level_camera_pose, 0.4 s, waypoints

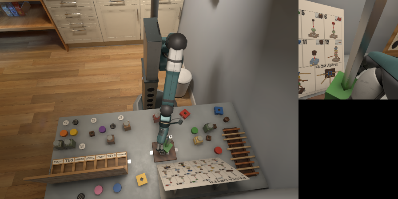R 134 976 252, 33 89 -33, -61 -6 -79, 65, tips 15 5 124, 21 86 126, 4 85 125. Base. Camera 1115, 3 86 51, 100 -3 0
R534744313533589467439494421065t500500500i500500500m500500500 B500500500

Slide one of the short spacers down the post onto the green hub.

R533742314533589467439494421068t500499500i500503500m500503500
